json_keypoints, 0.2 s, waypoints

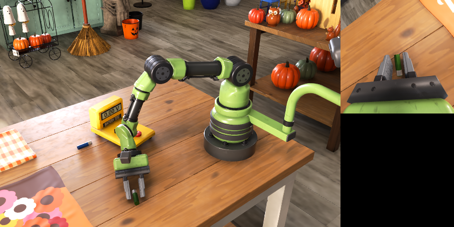R 396 21 23, 28 62 -73, 91 -42 -1, 28. Camera 790 691 737, -53 -68 -51, -79 61 -1
{"arm": {"points": [362.4, -53.6, 110.5, 374.5, 31.3, 23.3, 417.8, 11.5, 23.0]}}

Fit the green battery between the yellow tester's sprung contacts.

{"arm": {"points": [362.3, -53.6, 110.8, 387.0, 25.5, 23.4, 405.2, 17.2, 23.3]}}
